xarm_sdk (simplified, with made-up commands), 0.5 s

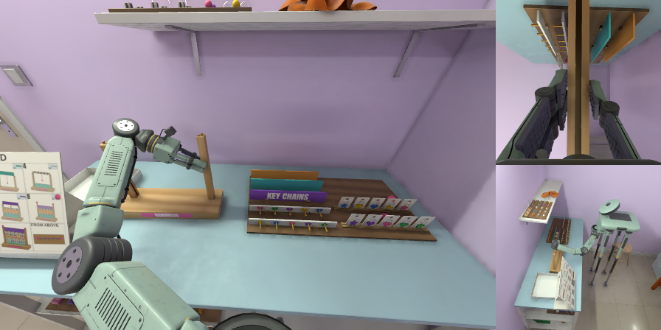R 716 195 214, 3 -88 -47, 100 4 -1, 24. Base. Head 3 36. Camera 244 5 555, 81 4 -59, 5 -100 0
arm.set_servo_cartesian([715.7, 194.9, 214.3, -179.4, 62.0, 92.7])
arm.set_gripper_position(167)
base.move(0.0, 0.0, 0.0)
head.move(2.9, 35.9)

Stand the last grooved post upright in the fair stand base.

arm.set_servo_cartesian([715.6, 194.9, 209.0, -179.4, 61.9, 92.7])
arm.set_gripper_position(83)
base.move(0.0, 0.2, 0.0)
